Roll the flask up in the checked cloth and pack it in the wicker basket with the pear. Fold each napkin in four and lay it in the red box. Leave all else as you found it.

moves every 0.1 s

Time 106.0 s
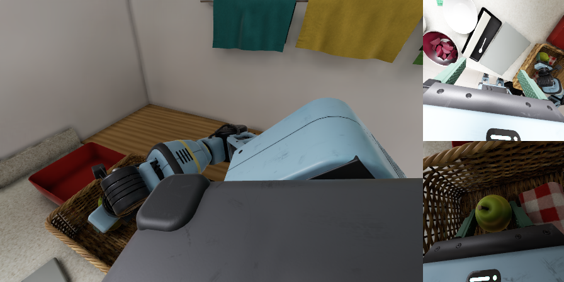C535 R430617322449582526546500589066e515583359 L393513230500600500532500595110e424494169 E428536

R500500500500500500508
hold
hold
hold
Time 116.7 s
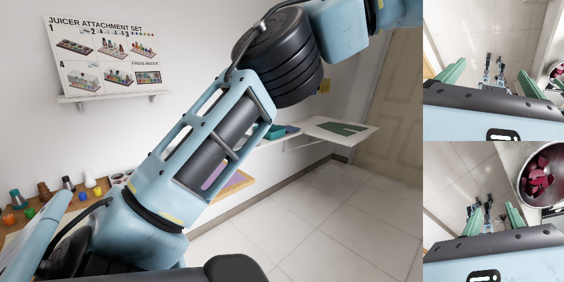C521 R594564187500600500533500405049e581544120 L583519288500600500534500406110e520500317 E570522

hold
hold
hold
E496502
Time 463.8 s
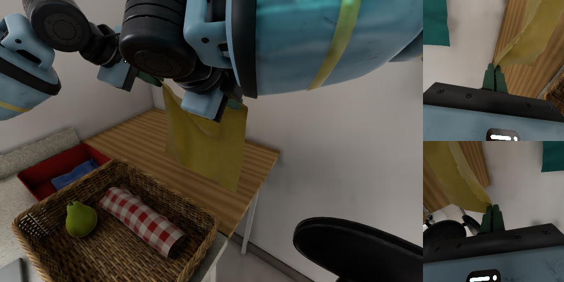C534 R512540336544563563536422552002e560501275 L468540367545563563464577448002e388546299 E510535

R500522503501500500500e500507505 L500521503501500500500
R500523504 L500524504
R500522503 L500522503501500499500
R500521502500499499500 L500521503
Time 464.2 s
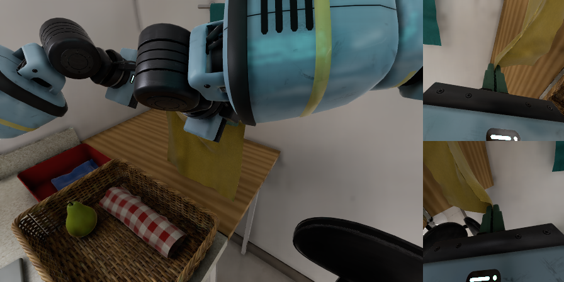C534 R512550337545562564536422551002e560505277 L467550368545562564465578449002e385551297 E510535

R500520502 L500520502
R500515502 L500514502
R500509502501500500500 L500509501
R500504501
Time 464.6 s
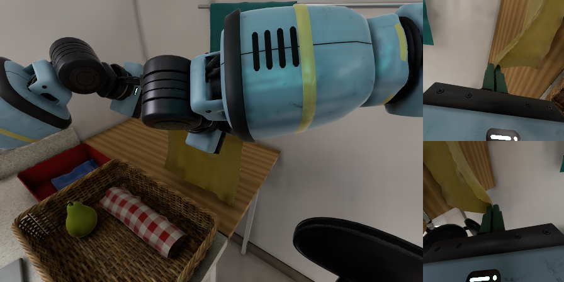C534 R512555338545561565535421550002e559508279 L468555369545562564465578449002e384554296 E510535

L500501500501499500500
L500500500
L500501500500500500500
L500500500
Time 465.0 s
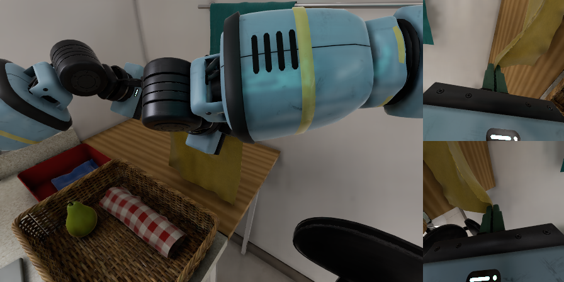C534 R512556338545561565535421550002e559508279 L468556369545561565465579450002e384555296 E510535

hold
hold
hold
hold
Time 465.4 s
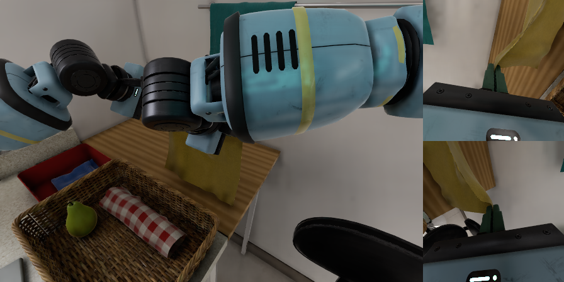C534 R512556338545561565535421550002e559508279 L468555369545561565465579450002e384555296 E510535

hold
hold
hold
hold
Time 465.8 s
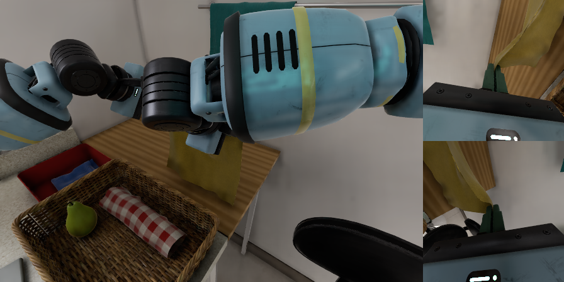C534 R512556338545561565535421550002e559508279 L468555369545561565465579450002e384555296 E510535

hold
hold
R501502501 L501502502
R503505504 L503505504
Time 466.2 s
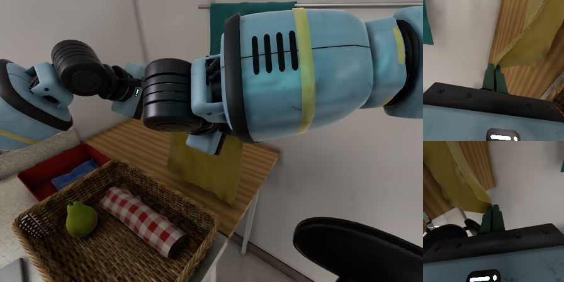C534 R512556339545561565535421550002e560509279 L468556369545561565465579450002e384555296 E510535

R505509508 L505510507501500499500
R507513510501500499500 L507513511
R508515511 L508515512
R508515512501500499500e501506503 L509515512501500499500
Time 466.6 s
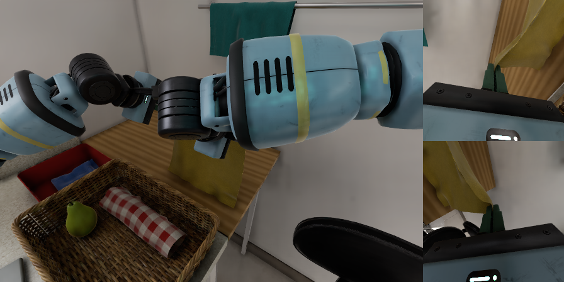C534 R515561342545560566534420550002e561512281 L471561373545560565466580450002e387558297 E510535

R509515513501500499500 L508515513502500499500
R508515512502500499500 L508515513
R508514513 L508514513501500499500
R509515513 L509515512501500499500
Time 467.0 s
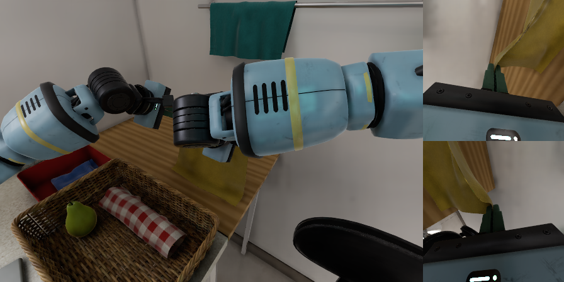C534 R519567348546558567533419548002e562515282 L474567379546559567467581452002e390561299 E510535

R509515513501500500500 L509515513
R509515513501500499500 L509515513501500500500e509504504
R509515512501500499500 L509514513501500499500
R508514512 L508514513501500499500
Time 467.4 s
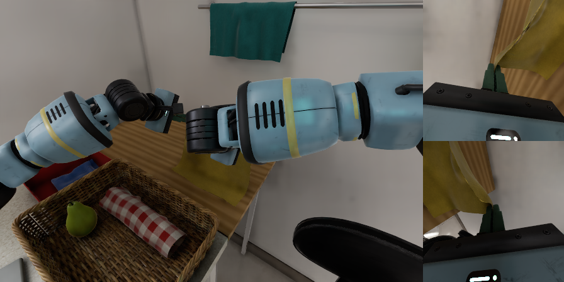C534 R523575354547557567533418547002e563520284 L479575385547557567468582453002e395564301 E510535

R509515513 L508516513
R509514513501500499500 L509514513501499499500
R509515513 L509514513
R508515512 L508515513501500500500
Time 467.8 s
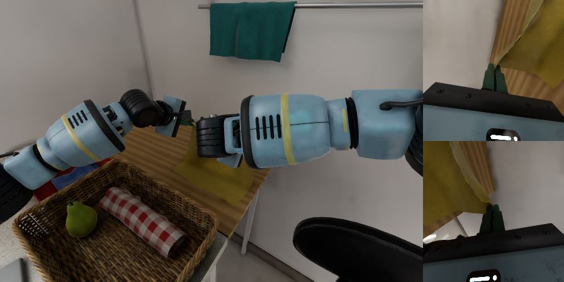C534 R527581359548556568532417546002e563525286 L482581390547556568469583454002e400567303 E510535

R508515512501499500500e499508503 L509515512
R508515513 L509515512501500499500
R508514513501500499500 L509514512
R508515512501500499500 L508515513
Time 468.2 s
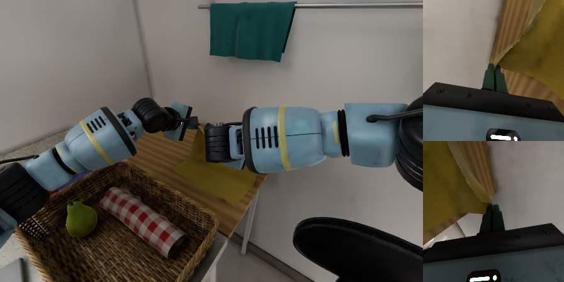C534 R531588366548555569531416545002e563529287 L487588396548555569469584455002e406570305 E510535

R508515512 L508515513501500500500
R509515512501500500500 L508515512502500499500
R509514512 L508514512
R507514511 L507513511
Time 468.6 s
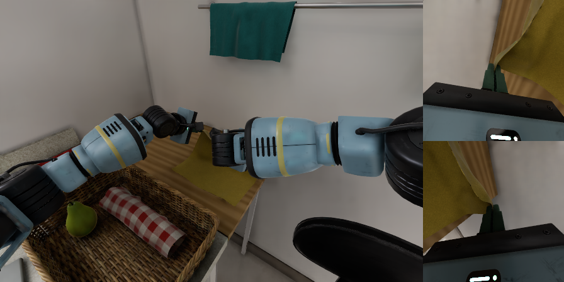C534 R535595371548554569531416544002e564535288 L490595402548553569470585456002e412573306 E510535

R505510508501500499500 L506510508
R503507505 L503507505
hold
L500500501
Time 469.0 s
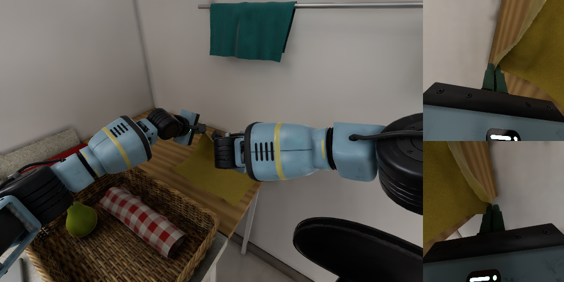C534 R536597373549553570530415543002e563538289 L492597404548553569470585456002e415573307 E510535

hold
R501500500 L500500500
hold
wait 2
R498501498499500501500 L499501498
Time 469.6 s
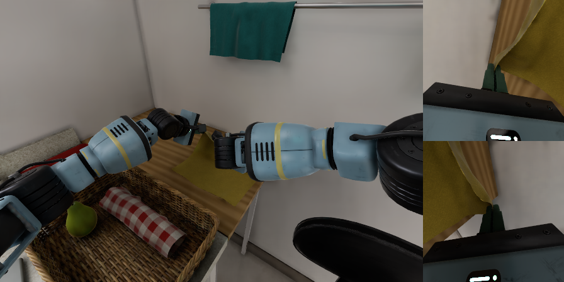C534 R536597373548553570530415543002e563538289 L492597404548553570470585456002e415573307 E510535

R497502495498500501500 L497502496499500501500
R494503491497500502500 L493504492497500502500
R492504488496500503500 L491505488495500503500
R491506486495500503500e500496499 L490507487494500504500
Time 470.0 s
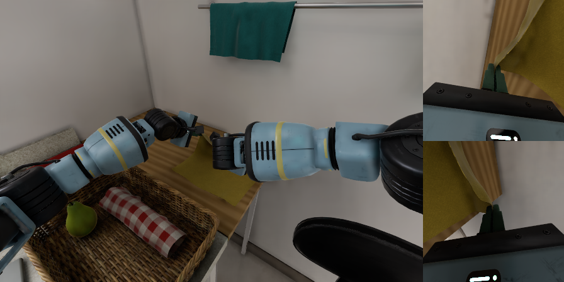C534 R534598370547556568532417546002e564537289 L490598401547556568468583454002e412573306 E510535

R490507485494500504500 L489507487494500504500
R490507485494500504500 L490507486494500504500
R491508485494500504500 L489509486493500504500
R490508485494500504500 L489508487493500504500
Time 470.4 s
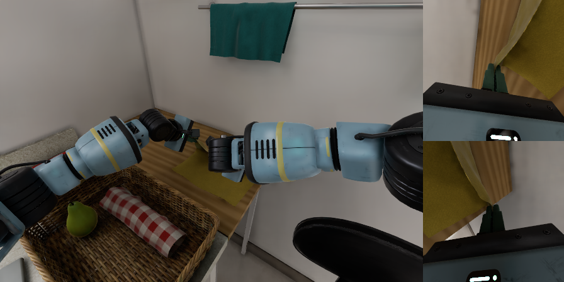C534 R529602363543566562537425554002e565537289 L484602395543566562462575446002e408573305 E510535

R490508485493500504500 L489508487493500505500
R490508485493500505500 L489509486493500505500
R489508485493500505500 L489509486493500505500
R489509485492500505500 L488510487493500505500
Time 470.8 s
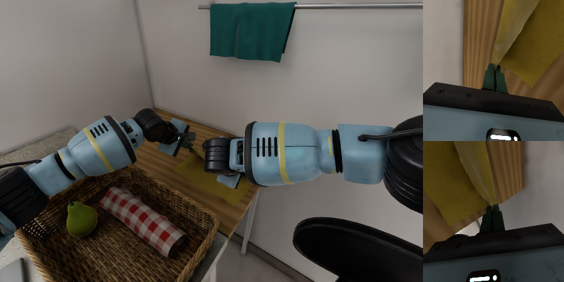C534 R525606356538575555542433561002e566538289 L479606389537575554457566438002e405572304 E510535

R490510486492500505500e501501500 L490510487493500505500
R491510487493500505500 L491511488493500505500
R491510488493500505500 L491512489493500504500
R493512489493500504500 L492512491493500504500
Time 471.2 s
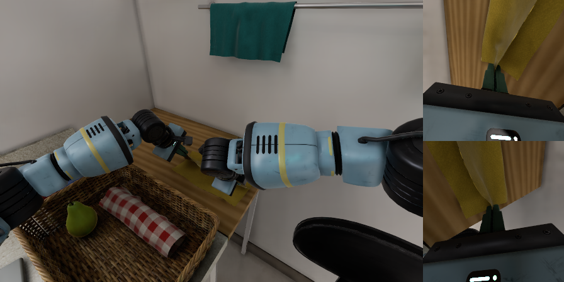C534 R520610350532583546547444568002e566539289 L475611383532583546453556432002e403571303 E510535

R493514490494500504500 L492514491493500504500e500497501
R493515491494500504500 L494515492494500504500
R495515493494500504500 L494515494495500504500
R496513495496500503500 L496513495496500503500
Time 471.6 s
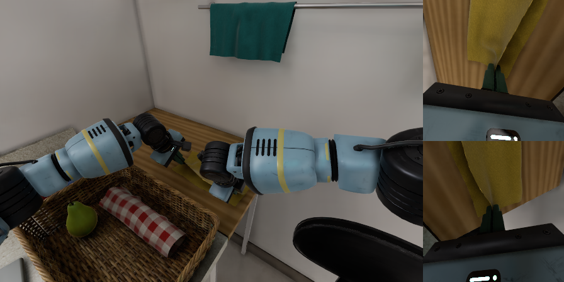C534 R517616346527589538550454573002e566544289 L472617380527588538450547427002e403571304 E510535

R498507497498500502500 L498508497497500502500
R498503499
hold
L500500500
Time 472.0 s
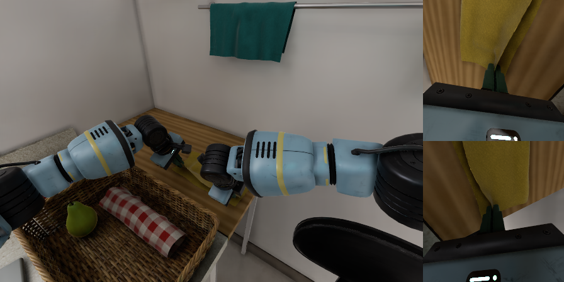C534 R517618346525590536551456574002e566545289 L471619379525590536449544426002e404571304 E510535

hold
R501500500 L499500501
R502500501 L498500504
R503500502499500500512 L497500506500500500512
R502500502498500501500 L498500504498500501500
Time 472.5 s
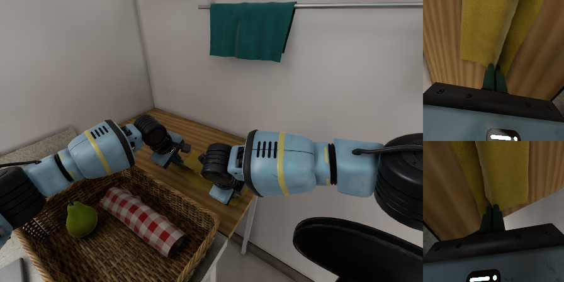C534 R517618346525590536551456574002e567545289 L471619380525590536449544426002e404571304 E510535

R500500501497500502520 L499500501497500502526
R499501499495500504500 L500501499495500504500
R499502497493501505503 L498502498493500505528
R497503495491500506500 L497502495492500505500
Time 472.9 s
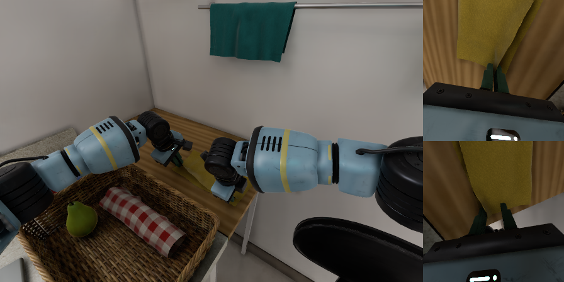C534 R517619346520594529554465577030e568547289 L470620380520594529447535423012e408570306 E510535

R495503492491500506500 L495503492491500506500
R494501491492500506500 L494501491491500506500
R494497491493500505500 L494498491492500505500
R495493493495500503500 L495493493495500504500
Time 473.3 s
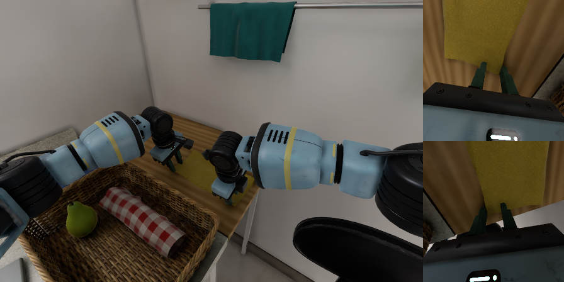C534 R515619342511598517556479580030e570549289 L467620377512598517444521419030e412568308 E510535

R497489495497500502500e501492500 L497489495497500502500
R498491497 L498491497
hold
hold
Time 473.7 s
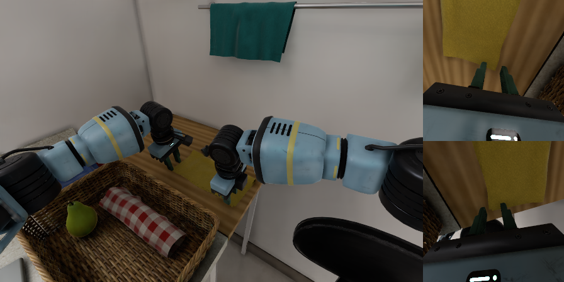C534 R514616341510598515556483581030e570546289 L466617375510598514444518419030e412566308 E510535

hold
L500500500
R501499500 L500499500
R503495499501500499500 L502495500500499501500
R506488499502500498503 L504488500499497501504
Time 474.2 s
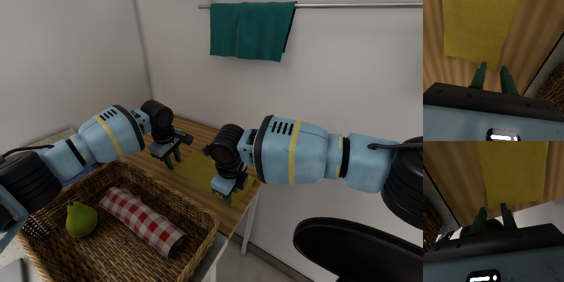C534 R514615341510598515556482581030e571546289 L467616375510599514445517419030e412565308 E510535

R510478498504500497500 L508479499499494501500
R514470497506500496504 L510472499498492501507
R517467497508500495500 L512476498498491501500
R519469497509500494500e514474493 L514486497498489501500
